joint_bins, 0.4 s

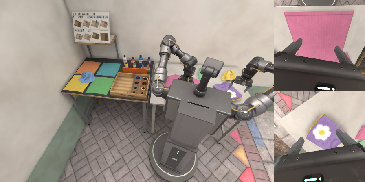R joints 124 43 -124 111 -73 20 153, 494 -336 950, 0 0 -100, 0 100 0, 110. L joints 121 12 -111 131 -60 14 -153, 376 95 927, 0 0 -100, 0 100 0, 110. Torso joints 649. Base. Camera -576 94 1855, 59 32 -74, 42 -91 -6

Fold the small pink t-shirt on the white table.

128 128 128 128 128 128 128 255 128 128 128 128 128 128 128 255 128 133 129 174
